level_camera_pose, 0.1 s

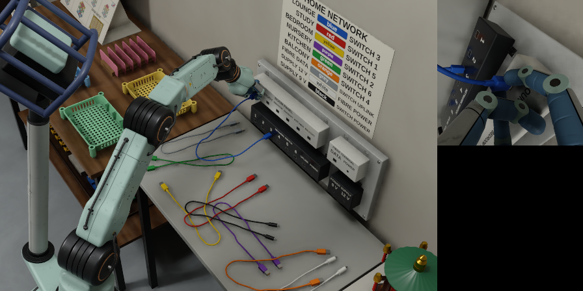R 129 1233 1505, 53 78 34, 64 -63 44, 22, tips 0 29 102, 12 -6 140, -12 -9 139. Base. Camera 1465, 0 70 72, 100 -1 0
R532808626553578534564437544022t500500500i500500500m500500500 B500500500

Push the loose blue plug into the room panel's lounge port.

R534809627553577534564437543007i477504490m522505491
